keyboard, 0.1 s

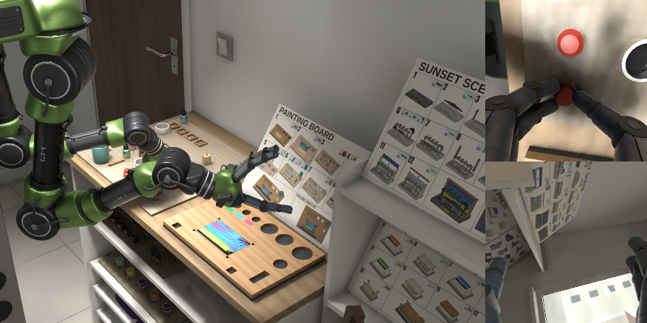R 89 756 1192, 96 -24 -11, -24 -97 2, 126, tips 0 -75 146, 12 74 147, -12 74 147. L -249 1092 1662, -7 100 -6, 77 9 63, 13, tips 0 15 146, 12 -16 146, -12 -15 146. Base. Camera 1952, 1 51 86, 100 -1 0

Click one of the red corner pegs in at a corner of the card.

L> x4 thumb 0 2 0 index 0 1 0 middle 0 1 0
